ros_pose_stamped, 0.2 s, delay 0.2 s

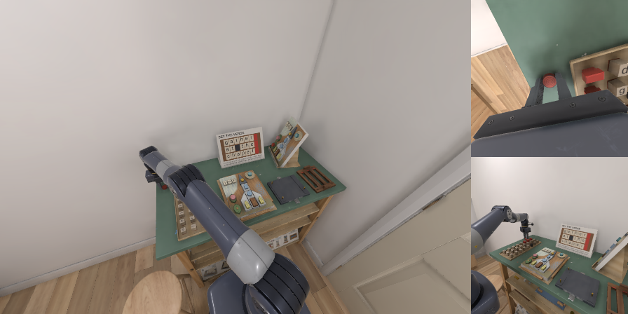R 674 299 15, 0 0 -100, -1 -100 0, 27. Base. Camera 21 125 702, 71 -27 -65, -35 -94 0
pose: {position: {x: 0.6740, y: 0.2992, z: 0.0146}, orientation: {x: 1.000, y: -0.004, z: -0.001, w: 0.002}}
gripper: {position: 0.0268}
base: {forward: 0.0000, left: 0.0000, turn_left: 0.000}

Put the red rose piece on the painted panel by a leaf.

pose: {position: {x: 0.6673, y: 0.2911, z: 0.0498}, orientation: {x: 1.000, y: -0.004, z: 0.000, w: 0.002}}
gripper: {position: 0.0000}
base: {forward: 0.0002, left: -0.0002, turn_left: 0.000}
